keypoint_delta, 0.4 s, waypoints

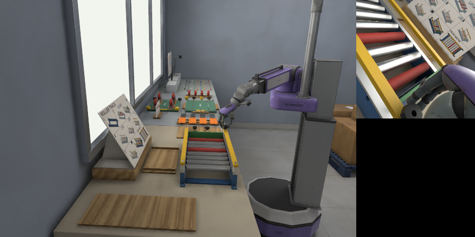R 287 502 1502, -1 100 0, -95 -1 -31, 23, tips 13 29 121, 24 67 123, 6 67 123, -8 29 65, -16 31 57. Base. Camera 633, 0 29 96, 100 -1 0

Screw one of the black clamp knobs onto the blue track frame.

R501500500486500493513500506t506515495i498490498m499491497r500500498l501500501 B500500500
